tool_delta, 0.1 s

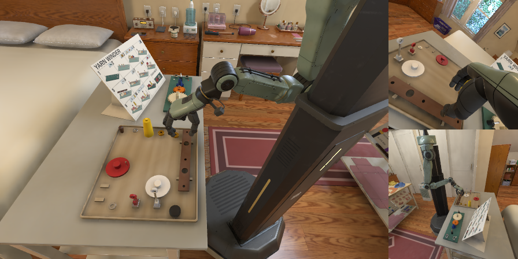R -20 503 494, 0 100 1, -100 0 4, 50, tips 19 22 149, 31 90 150, 8 91 150, -13 48 80. Base. Camera 630, 4 70 71, 100 -5 0

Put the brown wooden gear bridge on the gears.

R524488531501501498499t500500500i500499500m500500500r500500500 B500500500
